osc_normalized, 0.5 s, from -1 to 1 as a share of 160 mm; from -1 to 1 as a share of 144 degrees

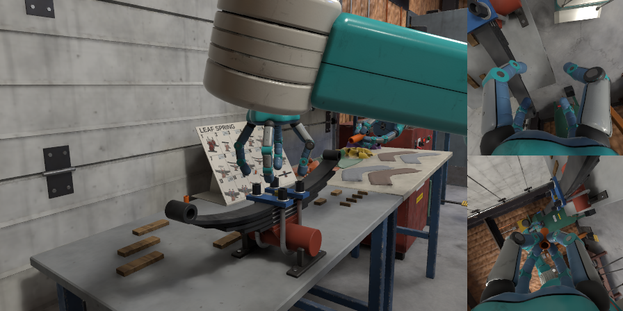R 472 -22 266, 12 96 -23, -91 1 -41, 12, tips 0 -13 122, 12 0 123, 0 12 123, -13 0 123. L 375 367 256, -1 -1 -100, -78 -63 1, 77, tips 0 45 123, 45 0 123, 0 -45 123, -45 0 123. Base. Camera -55 760 381, 80 -58 -17, -59 -81 -3

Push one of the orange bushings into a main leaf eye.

[0.219, -0.163, -0.067, 0.052, -0.156, -0.217, 1.00, 0.000, 0.000, 0.000, 0.000, 0.000, 0.000, 0.000, 0.000, 0.000, 0.000, 0.000, 0.000, 0.000, 0.000, 0.000, 0.000, 0.000, 0.000, -0.21, 0.000, 0.000, 0.000, 0.000, 0.000, 0.000, 0.000, 0.000, 0.000, 0.000, 0.000, 0.000, 0.000, 0.000, 0.000]
